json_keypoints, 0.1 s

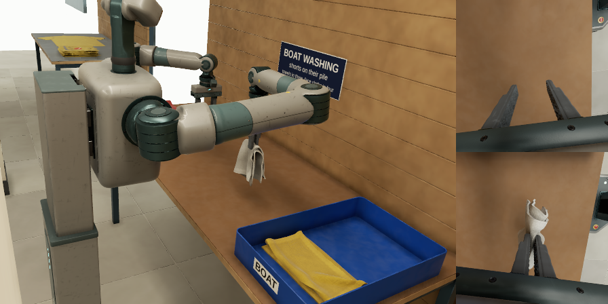R 553 73 1039, 0 -1 -100, -100 9 0, 9. L 529 437 1011, 0 0 -100, -100 -2 0, 59. Base. Camera -241 -1088 1611, 47 79 -40, 87 -48 8
{"right": {"points": [553.0, 73.8, 1159.1, 567.4, 71.8, 1039.1, 539.0, 74.5, 1039.0]}, "left": {"points": [529.1, 436.5, 1130.6, 489.6, 436.0, 1010.6, 568.8, 437.3, 1010.7]}, "base": [0.0, 0.0, 0.000]}

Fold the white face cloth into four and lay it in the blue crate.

{"right": {"points": [556.1, 66.7, 1168.1, 568.5, 64.8, 1048.2, 543.6, 66.8, 1048.1]}, "left": {"points": [529.1, 436.5, 1130.6, 489.6, 436.1, 1010.5, 568.8, 437.4, 1010.6]}, "base": [0.0, 0.1, 0.000]}
